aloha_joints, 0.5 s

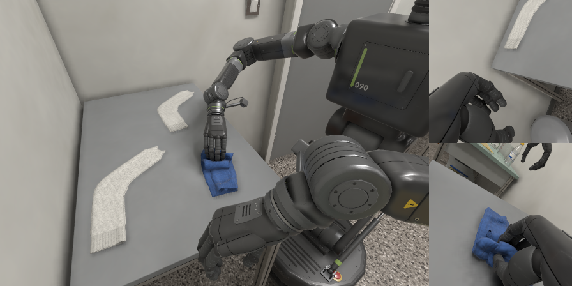R joints 33 71 -51 108 109 -30 -51, 430 -246 208, 18 26 -95, 52 79 32, 7, tips 17 46 117, 20 66 124, 4 69 123, -12 71 122, -28 73 109. L joints 89 26 -83 71 76 -57 -1, 644 91 339, 12 13 -98, -71 70 0, 31, tips 15 -24 124, 21 -70 125, 4 -70 125, -12 -70 122, -27 -72 109. Torso joints 286. Base. Camera 760 209 707, -44 -65 -62, -83 56 0
[1.552, 0.453, -1.444, 1.237, 1.319, -0.997, -0.020, 0.33, 0.015, -0.024, 0.124, 0.021, -0.070, 0.125, 0.004, -0.070, 0.125, -0.012, -0.070, 0.122, -0.027, -0.072, 0.109, 0.579, 1.247, -0.897, 1.877, 1.910, -0.530, -0.893, 0.07, 0.017, 0.046, 0.117, 0.020, 0.066, 0.124, 0.004, 0.069, 0.123, -0.012, 0.071, 0.122, -0.028, 0.073, 0.109, 0.286, 0.000, 0.000, 0.000]

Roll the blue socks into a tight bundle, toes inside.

[1.551, 0.451, -1.444, 1.232, 1.320, -0.996, -0.023, 0.33, 0.015, -0.024, 0.124, 0.021, -0.070, 0.125, 0.004, -0.070, 0.125, -0.012, -0.070, 0.122, -0.027, -0.072, 0.109, 0.462, 1.218, -0.799, 1.840, 2.112, -0.496, -1.124, 0.29, 0.015, 0.028, 0.124, 0.021, 0.067, 0.125, 0.004, 0.070, 0.125, -0.012, 0.066, 0.122, -0.028, 0.069, 0.109, 0.286, 0.000, 0.000, 0.000]
